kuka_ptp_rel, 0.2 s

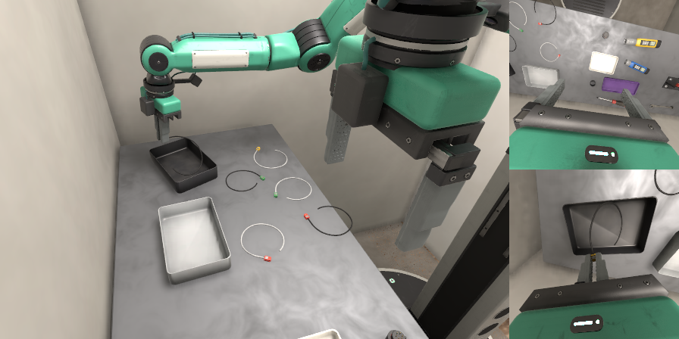R joints 30 27 -12 67 27 -88 -25, 660 -442 924, 10 -3 -99, -42 90 -7, 8. L joints 73 36 -79 118 78 -97 79, 480 111 1164, 0 0 -100, 0 100 0, 110. Torso joints 866. Camera 648 285 1350, -25 -75 -61, -95 30 1

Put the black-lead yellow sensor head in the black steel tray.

R: PTP_REL {A1 -0.10, A2 -1.25, A3 -0.67, A4 -5.17, A5 -0.67, A6 5.00, A7 -1.17}
R: GRIP(5.2)
